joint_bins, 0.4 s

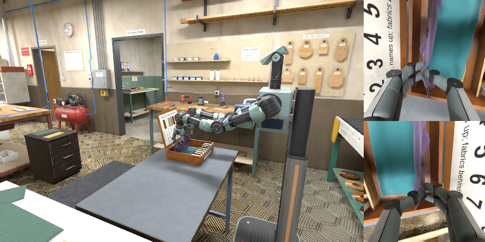R joints 53 -13 48 -7 -88 8, 704 -105 911, 22 5 -98, 98 0 22, 0, tips 0 -7 143, 12 6 145, -12 6 145. L joints 55 -15 43 -1 -84 10, 707 53 912, 22 -17 -96, -98 0 -22, 0, tips 0 5 144, 12 -6 146, -12 -6 146. Torso joints 725. Base. Camera 44 1378 1458, 41 -88 -24, -91 -43 0

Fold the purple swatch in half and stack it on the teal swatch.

123 128 131 128 124 128 0 128 128 128 128 128 128 128 128 128 127 128 124 129 126 129 0 128 128 128 128 128 128 128 128 128 128 128 128 128
